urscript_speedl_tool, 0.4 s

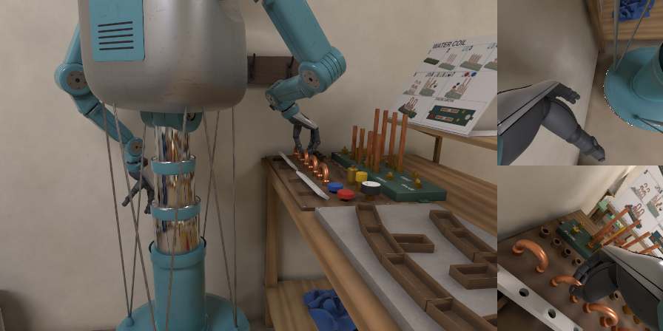R 199 250 1203, -1 100 0, 99 1 11, 11, tips 15 34 124, 21 59 125, 4 60 125. L -395 456 1167, -27 85 -44, -44 -52 -73, 96, tips 15 12 123, 21 -106 124, 4 -106 125. Base. Camera 1078, 0 25 97, 100 0 0

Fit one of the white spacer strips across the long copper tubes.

speedl(in_tool([0.000, 0.000, -0.020, 0.00, 0.00, 0.00]), a=5) # right
rq_move(255) # right
set_thumb([0.000, 0.000, 0.000]) # right
set_index([0.000, -0.003, 0.001]) # right
set_middle([0.000, -0.004, 0.001]) # right
speedl(in_tool([0.000, 0.000, 0.000, 0.00, 0.00, 0.00]), a=5) # left
rq_move(0) # left
set_thumb([0.000, 0.000, 0.000]) # left
set_index([0.000, 0.000, 0.000]) # left
set_middle([0.000, 0.000, 0.000]) # left
set_base([0.000, 0.000, 0.000])
